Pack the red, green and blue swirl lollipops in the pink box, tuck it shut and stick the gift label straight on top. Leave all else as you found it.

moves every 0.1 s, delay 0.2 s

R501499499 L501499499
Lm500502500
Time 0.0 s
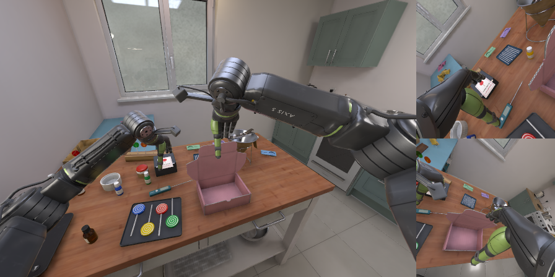C528 R508557347500600500508500600096t515488623i521606624m504606625r487607622l472604602e575530295 L454589372500600500493500400096t515512623i521394624m504394625r487393622l472396602e403573299

Li498500500m500519499r500511501l500502501
Li496500500m500544485r500542494l502524507
Li495500500m502555462r502564467l506554496
Lm502542456r503552448l507562468
Li498500500m502518468l504538454
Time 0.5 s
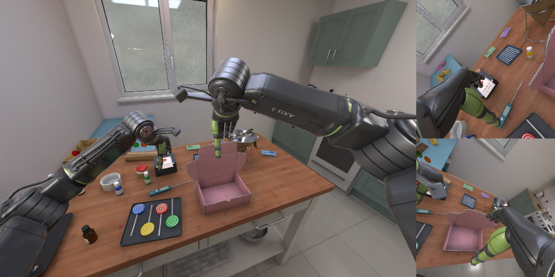C528 R508557347500600500508500600096t515488623i521606624m504606625r487607622l472604602e575530295 L454589372500600500493500400086t515512623i518395624m504427618r487422620l473410608e403573299

Ll502512463
Lm500501494l500500484
Lm500500496r500499495l501500494
R501499498
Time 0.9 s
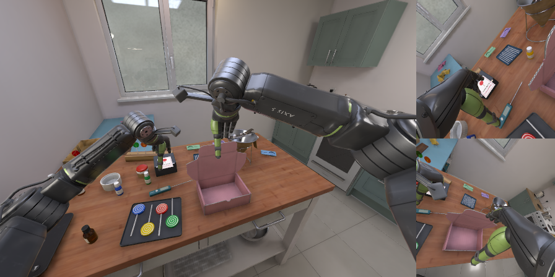C528 R508557347500600500508500600096t515488623i521606624m504606625r487607622l472604602e575530295 L454589372500600500493500400072t515512623i516395624m506456578r490461571l479461563e403573299

R499500497499500502500
R497502496498500505500
R495504494496500508500e505504500
R492505492494500511500e506505500
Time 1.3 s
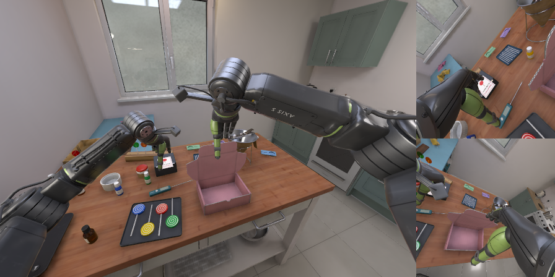C528 R507557346498600499508502600096t515488623i521606624m504606625r487607622l472604602e575530296 L454589372500600500493500400072t515512623i516395624m506456575r490460567l479461559e403573299

R490505489492501514500e507508501
R487505487490502517500e509511501
R485504484487502520500e511511500
R484502481485503523500e513512499
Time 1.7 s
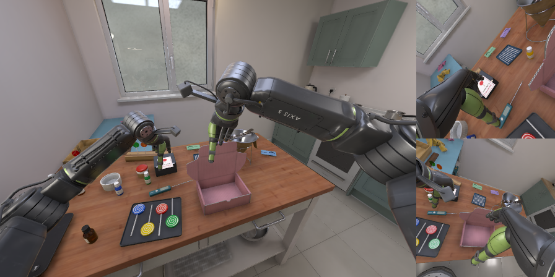C528 R502560342480597489508513599096t515488623i521606624m504606625r487607622l472604602e578532296 L454589372500600500493500400072t515512623i516395624m506456575r490460567l479461559e403573299

R483497480483504525500e514514499
R483492478480506527500e514516499
R484486477476507529500e515517498
R486481477473508531500e516518497
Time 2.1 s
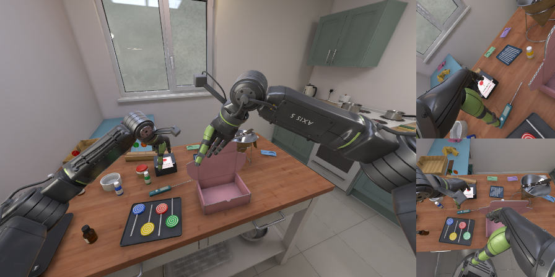C528 R493559334446579470504538592096t515488623i521606624m504606625r487607622l472604602e583538295 L454589372500600500493500400072t515512623i516395624m506456575r490460567l479461559e403573299

R490473479470510532500e517520496
R495467482467511532500e519521494
R501461487464511532500e520522492
R508457493460511532500e519521491
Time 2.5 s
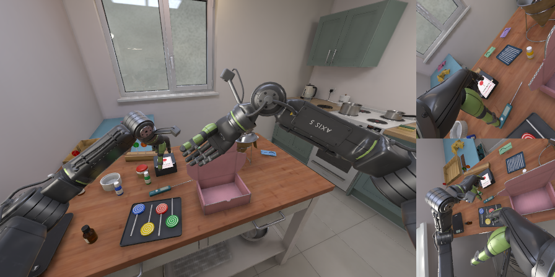C528 R486548324414528457489572569096t515488623i521606624m504606625r487607622l472604602e591545294 L454589372500600500493500400072t515512623i516395624m506456575r490460567l479461559e403573299

R516455500456511533500e520522489
R524455507454510532500e519522488
R532458514451509532500e520522486
R539464521450508531500e521521483
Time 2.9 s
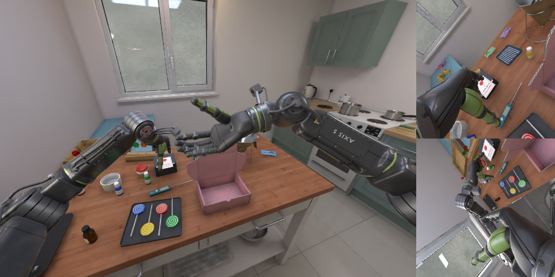C528 R490527323411460477455587521096t515488623i521606624m504606625r487607622l472604602e599554289 L454589372500600500493500400072t515512623i516395624m506456575r490460567l479461559e403573299

R545472527448507531500e520520482
R549481530447505531500e517520482
R552492532446503532500e517520480
R553503533446502532500
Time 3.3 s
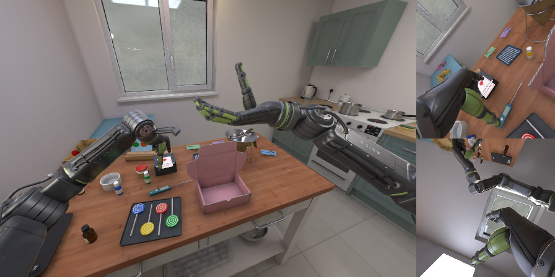C528 R509511336441427534420552471096t515488623i521606624m504606625r487607622l472604602e608562282 L454588372500600500493500400072t515512623i516395624m506456575r490460567l479461559e403573299

R552515531447501531500
R549523526448500531500
R545531521448500531500
R540537515450500530500
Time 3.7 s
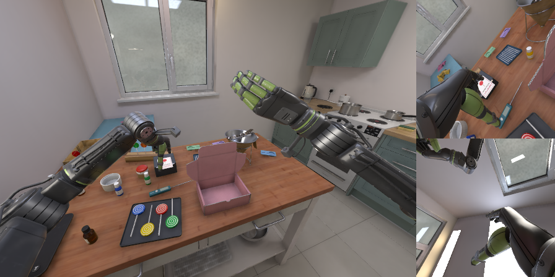C528 R533516352473458587411477461096t515488623i521606624m504606625r487607622l472604602e616570273 L454589372500600500493500400072t515512623i516395624m506456575r490460567l479461559e403574299

R536542509451500529500e513506477
R532545503452501529500e512505477
R529548496452503528500
R529547490453506527500
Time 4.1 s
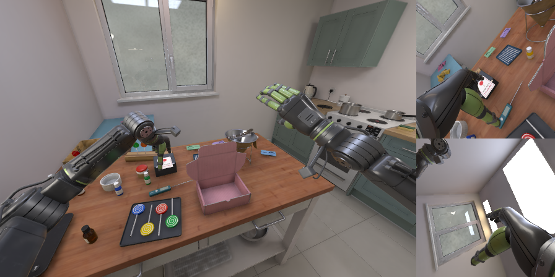C528 R549533359479513597432427495096t515488623i521606624m504606625r487607622l472604602e622573262 L454589372500600500493500400072t515512623i516395624m506456575r490460567l479461559e403573299

R526544484456509524500e509499478
R523539480461510519500e507498481
R520534478465510516500e507495482 L499499499
R518529477468510514500e506494484
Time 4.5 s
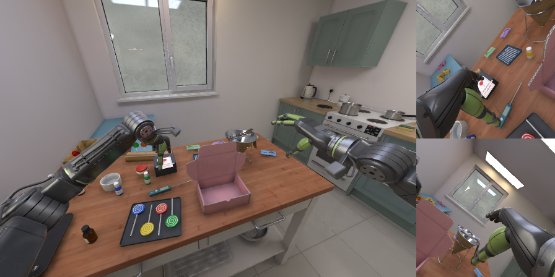C528 R563558353468567567472426561096t515488623i521606624m504606625r487607622l472604602e627573251 L454589372500600500493500400072t515512623i516395624m506456575r490460567l479461559e403573299

R516526475471510512500e505494485
R513522474474510510500e504495487
R510519475476509508500e503496490
R508514477479508507500e503496491
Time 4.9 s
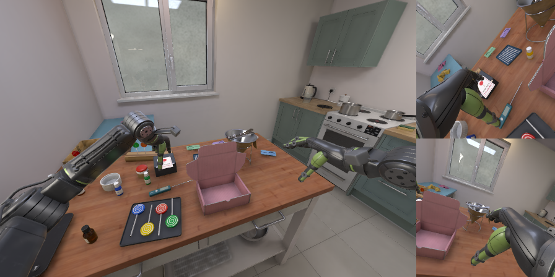C528 R570572341459584536497459591096t515488623i521606624m504606625r487607622l472604602e630570243 L454589372500600500493500400072t515512623i516395624m506456575r490460567l479461559e403573299

R507511479483507506500e502496492
R505509481486506504500
R504507484488505503500
R503504488491503502500
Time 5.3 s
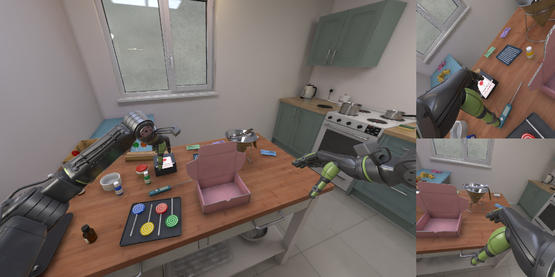C528 R574579331453587516511488599096t515488623i521606624m504606625r487607622l472604602e631568238 L454589372500600500493500400072t515512623i516395624m506456575r490460567l479461559e403573299

R502502493495502501500
R501500496498501500500
R499500498499500500500
hold
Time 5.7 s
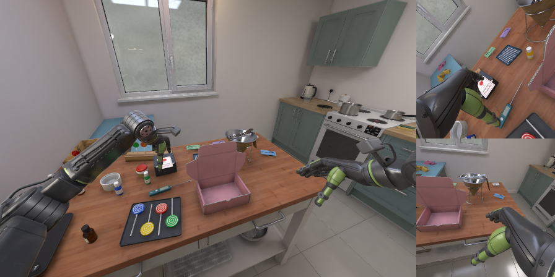C528 R575581326451586509517500599096t515488623i521606624m504606625r487607622l472604602e632566236 L454588372500600500493500400072t515512623i516395624m506456575r490460567l479461559e403573299

hold
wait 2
R499498499
R499497498
hold
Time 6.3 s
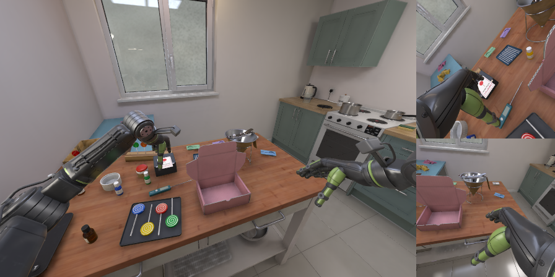C528 R575581326451587508516500599096t515488623i521606624m504606625r487607622l472604602e631566236 L454588372500600500493500400072t515512623i516395624m506456575r490460567l479461559e403573299

hold
hold
L499501495500504500500t500490501i500510501
L499503490500509500500t500488501i500511501
L499504488500513500500t500487501i500513500
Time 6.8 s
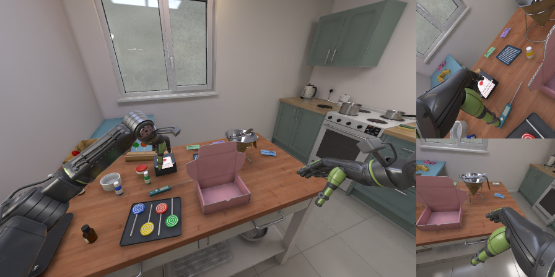C528 R575580326451587508516500599096t515488623i521606624m504606625r487607622l472604602e632566236 L454588372500600500493500400072t515512623i516395624m506456575r490460567l479461559e403573299

L499503488500516500500t500490497i499513491
L499503489500518500500t500491493i499507495
L499503491500519499500i500505492
L499503492500519499500t500497494
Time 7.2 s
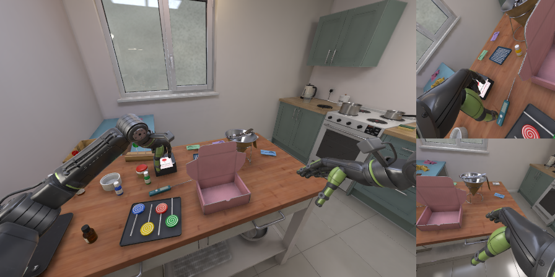C528 R575580326451587508516500599096t515488623i521606624m504606625r487607622l472604602e632566236 L454590368499600500475500403049t515498624i515412623m506456575r490460567l479461559e399575296

L499503491500518500500t500498499i501502500
L499502491500518500500t498499498i500500499
L499502491500518500500t499499498
L499503491500519499500t500500498
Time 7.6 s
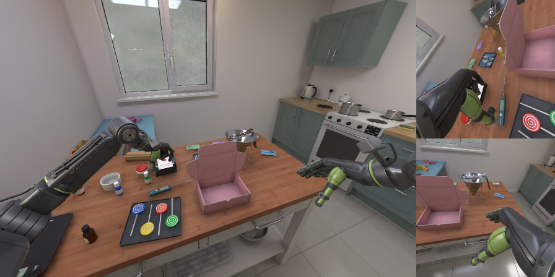C528 R575580326451587508516500599096t515488623i521606624m504606625r487607622l472604602e632566236 L454592364500600500448500414039t515491617i515417616m506456575r490460567l479461559e395577293

L499503490500519499500
L499504488500518500500
L499505486500518500500
L499506484500519500500
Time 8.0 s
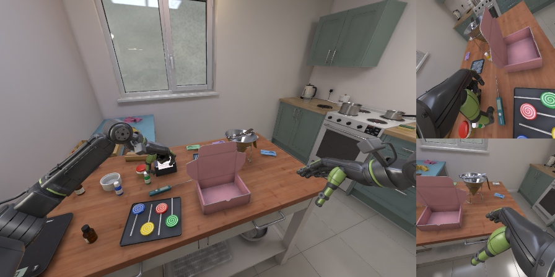C528 R575580326451587508516500599096t515488623i521606624m504606625r487607622l472604602e632566236 L454594361500600500426500433039t515490615i515417615m506456575r490460567l479461559e394578292

L499506484500519500500
L499505486500518500500
L499504488500518500500
L500503490500519500500
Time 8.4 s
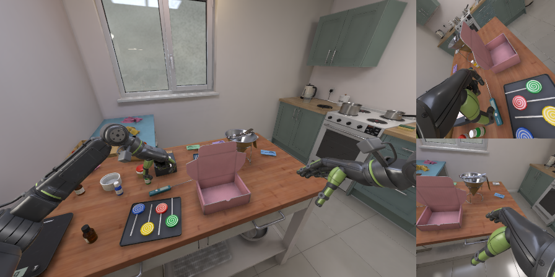C528 R575580326451587508516500599096t515488623i521606624m504606625r487607622l472604602e632566236 L453597354500600501410500456039t515490615i515417615m506456575r490460567l479461559e393580290

L500502492500519500500e505498505
L500501494500518500500e506497506
R499499499 L499501495500518500500e508498507
L499502494499519500500e509499508
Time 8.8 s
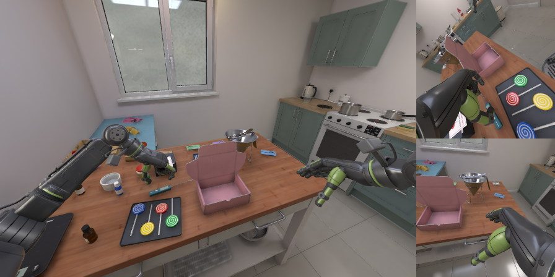C528 R575580326451587508516500599096t515488623i521606624m504606625r487607622l472604602e632566236 L453598350500600501401500483039t515490615i515417615m506456575r490460567l479461559e394580291

L500502494500519500500
L500501495500518500500
L500500494500518500500
L499502493500518500500
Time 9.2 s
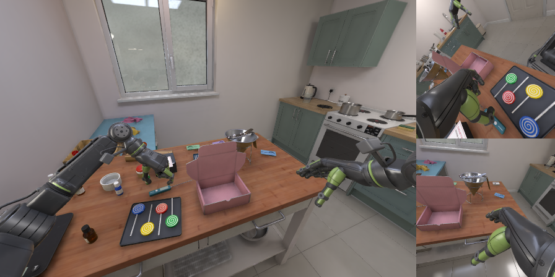C528 R574581326451587508516500599096t515488623i521606624m504606625r487607622l472604602e632566236 L453600348500600500401500512039t515490615i515417615m506456575r490460567l479461559e397579294

L499503493500518500500
L499503490500517500500e504494505
L500503489500515500500e499491502
L499502491500510500500e498493501
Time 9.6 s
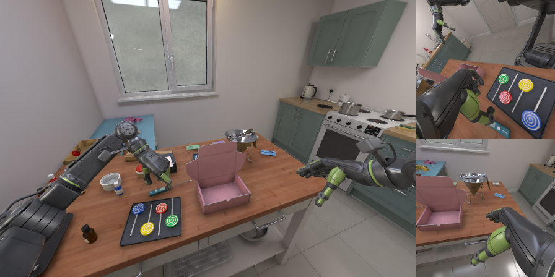C528 R574580326451587508516500599096t515488623i521606624m504606625r487607622l472604602e632566236 L453601345500600500408500539039t515490615i515417615m506456575r490460567l479461559e401579297

L499501495500505500500e499495501
L499500498500502500500
hold
hold
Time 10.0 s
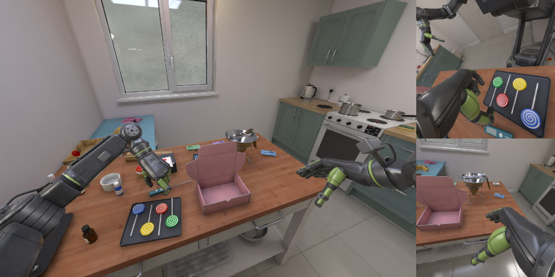C528 R574581326451587508516500599096t515488623i521606624m504606625r487607622l472604602e632566236 L453602342500600500415500553039t515490615i515417615m506456575r490460567l479461559e400576297

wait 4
L499498498
hold
hold
hold
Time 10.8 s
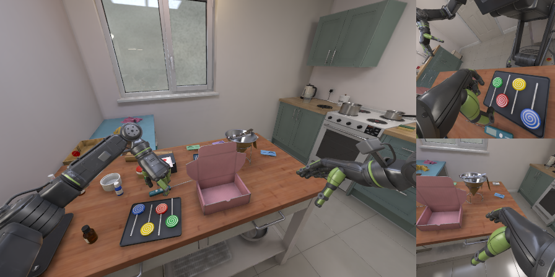C528 R575581326451587508516500599096t515488623i521606624m504606625r487607622l472604602e632566236 L453602342500600500416500554039t515490615i515417615m506456575r490460567l479461559e400576297

L500516499500501500500
L501533499500502500500
L502538498500502500500
L502532498
L501521499500501500500
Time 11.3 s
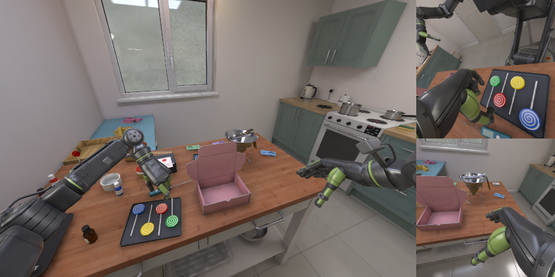C528 R574581326451587508516500599096t515488623i521606624m504606625r487607622l472604602e632566236 L453609342500600500416500555039t515490615i515417615m506456575r490460567l479461559e401580296

L500510499
L500503499
hold
hold
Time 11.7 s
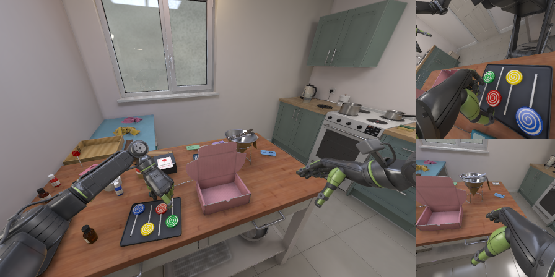C528 R574581326451587508516500599096t515488623i521606624m504606625r487607622l472604602e632566236 L454620342500600500417500556039t515490615i515417615m506456575r490460567l479461559e401584295

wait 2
L499504500
L499511500
L499515500
L499516500
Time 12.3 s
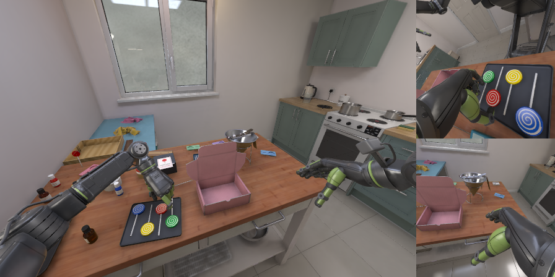C528 R575581326451587508516500599096t515488623i521606624m504606625r487607622l472604602e632566236 L454621342500600500417500556039t515490615i515417615m506456575r490460567l479461559e401584295

L499514500
L499511500
L500510499
L500510499
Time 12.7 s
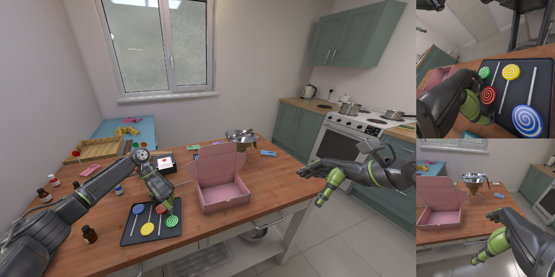C528 R575581326451587508516500599096t515488623i521606624m504606625r487607622l472604602e632566236 L454627342500600500417500556038t515490614i515417615m506456575r490460567l479461559e402587295

hold
hold
Li499499501
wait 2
L497504499t501494493i501505493
L496500498
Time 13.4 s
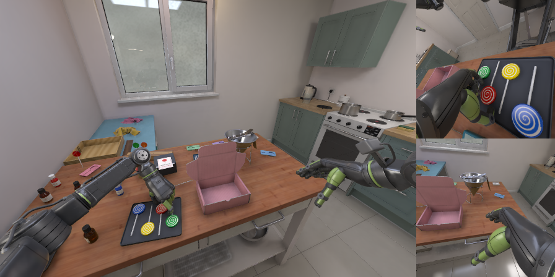C528 R574581326451587508516500599096t515488623i521606624m504606625r487607622l472604602e631566237 L454627343500600501417499556039t515490614i515417615m506456575r490460567l479461559e402587295

L497501499i501505494
L498503499t500496497i500504498
L499504498t500495499i500504499
L500502499t500495500i500505500e498498499
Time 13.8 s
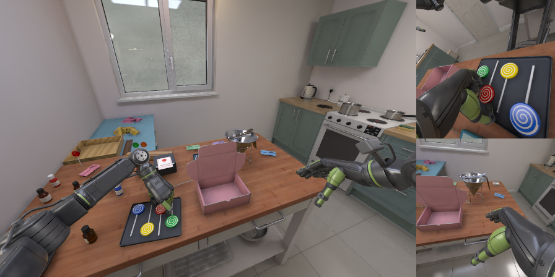C528 R575581326451587508516500599096t515488623i521606624m504606625r487607622l472604602e632566236 L453628342500600500417500556030t516484607i516422608m506456575r490460567l479461559e402587294

Lt500499500i500501500
L499500500t500497499i500504499m500500498r500500498l500499499
L499499499t501493498i501507498m500500497r500500497l500500498
L499497499t501490498i502509497m500500497r500500497l501500497
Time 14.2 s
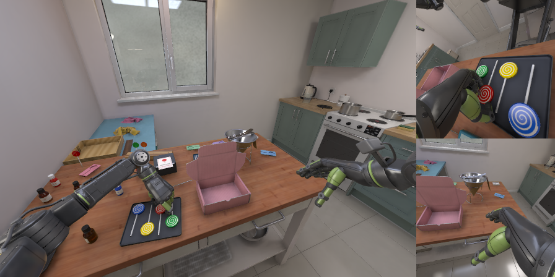C528 R574581326451587508516500599096t515488623i521606624m504606625r487607622l472604602e632566236 L453629342500600500417500556026t516482607i516425608m506456575r490460567l479461559e401587294

L499494499m500500497r500500497l501500497
L500490499i501510497m500500497r500500497
L500486499m500500497r500500497l500500498
L500484499t501491498m500500497r500500497l500500498
